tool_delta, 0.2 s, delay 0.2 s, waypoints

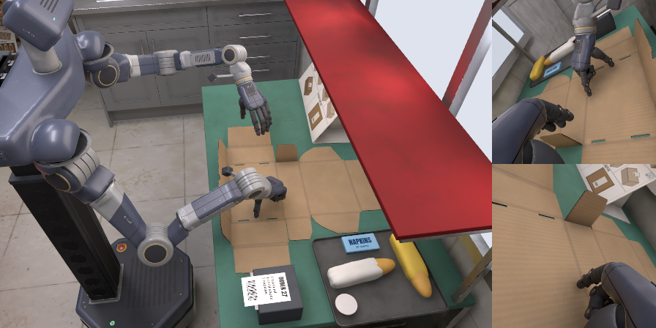R 55 969 773, 1 100 0, 59 -1 81, 72, tips 15 -14 122, 15 103 124, 6 43 74, -10 40 67, -22 39 60. L 5 849 1022, 5 99 -10, -49 11 86, 96, tips 15 12 123, 21 -106 124, 4 -106 126, -13 -107 121, -28 -104 102. Base. Camera 982, -1 72 70, 100 1 0

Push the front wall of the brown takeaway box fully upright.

R501497519501501499485t494507500i503488503m500501500r499501500l501499500 L553471509474505469500t500500500i500500500m500500500r500500500l500500500 B500500500
